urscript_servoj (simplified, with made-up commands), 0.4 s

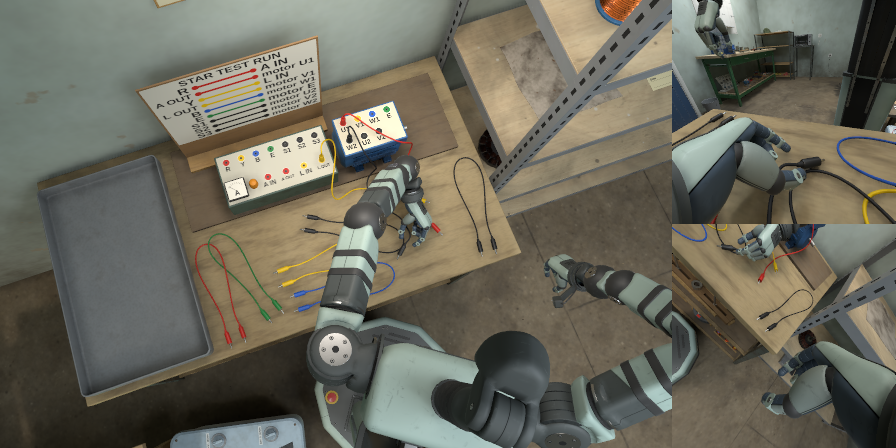R joints 143 35 5 129 16 1 -54, 383 -256 971, -29 -16 -94, 81 49 -33, 17, tips 13 19 104, 12 60 105, 6 36 62, -8 34 55. L joints 78 4 29 40 -3 -87 -85, 422 97 855, -68 18 -71, 27 96 -1, 17, tips 13 -19 104, 13 -60 106, 5 -37 62, -9 -34 56. Torso joints 814. Base. Camera 79 207 2268, 23 6 -97, 26 -97 0
right: servoj([2.4887, 0.6092, 0.0908, 2.2439, 0.2774, 0.0137, -0.9377])
right: rq_move(201)
right: set_thumb([0.013, 0.019, 0.104])
right: set_index([0.012, 0.060, 0.105])
right: set_middle([0.006, 0.036, 0.062])
right: set_ring([-0.008, 0.034, 0.055])
left: servoj([1.3688, 0.0780, 0.5102, 0.6906, -0.0489, -1.5268, -1.4824])
left: rq_move(201)
left: set_thumb([0.013, -0.019, 0.104])
left: set_index([0.013, -0.060, 0.106])
left: set_middle([0.005, -0.037, 0.062])
left: set_ring([-0.009, -0.034, 0.056])
set_torso([0.814])
set_base([0.000, 0.000, 0.0000])

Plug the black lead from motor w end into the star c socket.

right: set_index([0.012, 0.061, 0.105])
right: set_middle([0.006, 0.036, 0.063])
right: set_ring([-0.008, 0.035, 0.055])
left: servoj([1.3510, 0.0752, 0.5165, 0.6635, -0.0456, -1.5367, -1.4786])
left: rq_move(202)
set_base([0.000, 0.000, -0.0006])
